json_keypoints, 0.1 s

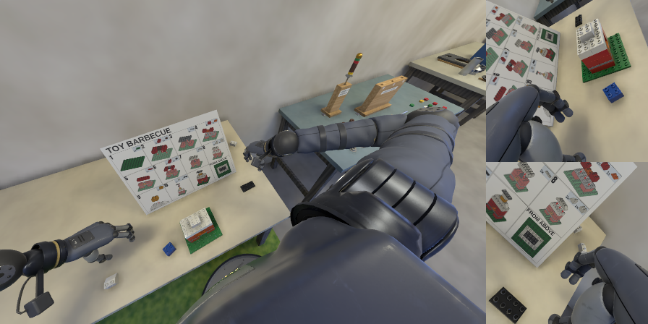R 401 -319 125, 0 0 -100, 100 6 0, 51, tips 15 14 124, 24 80 125, 6 79 125, -10 40 67, -21 39 60. L 406 203 116, 0 1 -100, -27 96 1, 51, tips 15 -13 124, 23 -79 125, 6 -79 125, -10 -40 66, -22 -40 59. Base. Head -37 53. Camera 109 -44 664, 48 -36 -80, -60 -80 0
{"right": {"points": [400.7, -319.3, 244.6, 366.0, -321.1, 124.4, 436.5, -316.8, 124.7], "thumb": [15.1, 14.0, 124.1], "index": [23.7, 79.7, 125.2], "middle": [6.2, 79.5, 125.2], "ring": [-10.0, 40.1, 66.5], "little": [-21.0, 39.3, 60.0]}, "left": {"points": [405.7, 202.4, 236.1, 396.3, 237.4, 116.3, 415.8, 169.1, 115.9], "thumb": [15.2, -13.5, 124.0], "index": [23.1, -79.5, 125.2], "middle": [6.1, -79.4, 124.8], "ring": [-9.8, -40.1, 66.0], "little": [-21.6, -39.6, 59.2]}, "base": [0.0, 0.0, 0.000], "head": [-0.640, 0.926]}

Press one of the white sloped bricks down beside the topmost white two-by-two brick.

{"right": {"points": [400.6, -319.3, 244.2, 366.0, -321.1, 124.1, 436.1, -316.8, 124.4], "thumb": [15.1, 13.9, 124.1], "index": [24.4, 79.9, 125.2], "middle": [6.2, 79.0, 125.1], "ring": [-10.1, 40.4, 66.0], "little": [-20.7, 39.4, 60.1]}, "left": {"points": [387.9, 254.0, 211.1, 387.5, 289.8, 91.2, 388.7, 218.6, 91.1], "thumb": [15.3, -13.6, 124.1], "index": [23.0, -79.0, 125.2], "middle": [6.0, -78.7, 124.7], "ring": [-9.9, -40.1, 66.1], "little": [-21.4, -39.5, 58.8]}, "base": [-0.1, 0.0, 0.001], "head": [-0.638, 0.925]}
